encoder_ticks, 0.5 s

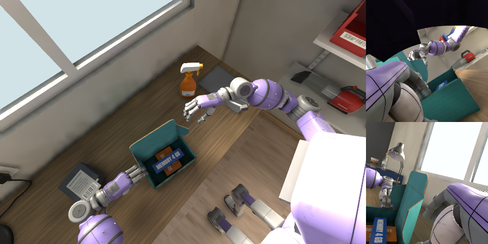R joints 89 47 -50 102 108 -43 -19, 540 -32 959, 0 62 -78, 51 67 53, 45, tips 15 17 124, 21 76 125, 4 77 126, -12 77 122. L joints 78 51 -36 56 138 -96 -92, 514 276 857, -1 -66 -75, -3 75 -66, 45, tips 15 -17 124, 21 -76 125, 4 -77 125, -13 -77 121. Torso joints 328. Base. Camera 359 191 1577, 30 -27 -92, -64 -77 1
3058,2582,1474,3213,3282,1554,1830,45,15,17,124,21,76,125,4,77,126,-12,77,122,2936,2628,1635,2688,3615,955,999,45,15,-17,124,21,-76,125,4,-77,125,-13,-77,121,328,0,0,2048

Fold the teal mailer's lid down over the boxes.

3084,2586,1385,3252,3119,1740,2198,45,15,17,124,21,76,125,4,77,126,-12,77,122,2935,2626,1627,2686,3601,960,1000,30,15,-17,124,20,-74,125,4,-65,122,-13,-77,121,328,0,0,2048
